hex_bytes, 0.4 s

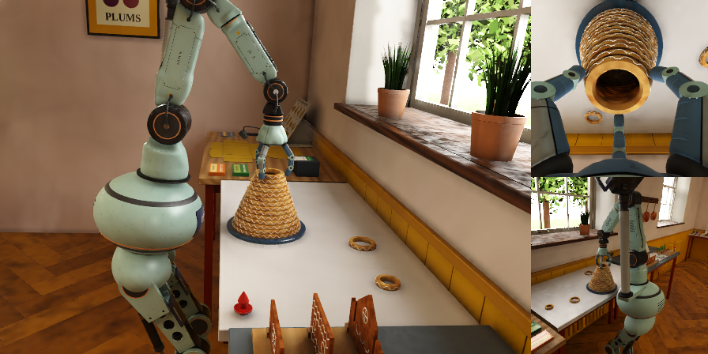R 33 363 1331, 0 100 0, 42 0 91, 96, tips 0 -59 147, 48 26 147, -48 27 147. Base. Camera 1359, 1 28 96, 100 -5 0

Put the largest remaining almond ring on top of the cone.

7F07FB7338008008004F180080080080680D800800800800800800800
